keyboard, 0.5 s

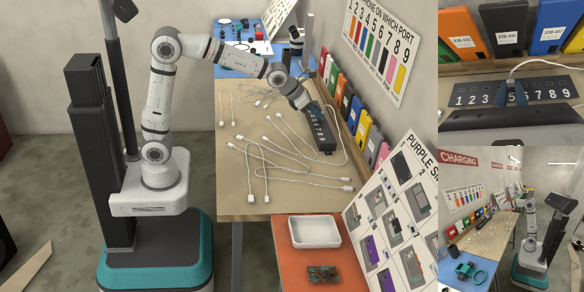R 348 711 1169, 72 69 1, 2 -1 -100, 15. Base. Camera 772, -1 59 81, 100 1 0

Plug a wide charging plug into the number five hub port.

> f8 x15
